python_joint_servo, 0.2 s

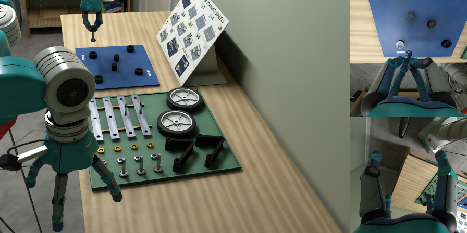R joints 134 57 -115 89 -46 83 130, 459 -210 1175, 0 0 -100, -7 100 0, 126, tips 0 -73 123, 72 0 123, 0 72 123, -72 0 123. L joints 85 139 -103 99 -73 79 -46, 146 697 1006, -1 0 -100, 95 -33 0, 5, tips 0 10 123, 9 0 123, 0 -8 123, -9 0 123. Torso joints 442. Base. Camera 666 -617 1677, -10 79 -61, 98 19 9
right.servo_j([2.346, 0.997, -2.014, 1.561, -0.801, 1.454, 2.265])
right.gripper.move(0.126)
right.move_thumb(0.000, -0.073, 0.123)
right.move_index(0.072, 0.000, 0.123)
right.move_middle(0.000, 0.072, 0.123)
right.move_ring(-0.072, 0.000, 0.123)
left.servo_j([1.489, 2.427, -1.802, 1.727, -1.282, 1.380, -0.806])
left.gripper.move(0.005)
left.move_thumb(0.000, 0.010, 0.123)
left.move_index(0.009, 0.000, 0.123)
left.move_middle(0.000, -0.008, 0.123)
left.move_ring(-0.009, 0.000, 0.123)
torso.move(0.442)
base.move(0.000, 0.000, 0.000)

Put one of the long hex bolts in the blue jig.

left.servo_j([1.489, 2.392, -1.917, 1.621, -1.265, 1.289, -0.910])
left.gripper.move(0.000)
left.move_thumb(0.000, 0.001, 0.118)
left.move_index(-0.004, 0.002, 0.116)
left.move_middle(0.000, 0.003, 0.116)
left.move_ring(0.004, 0.002, 0.115)
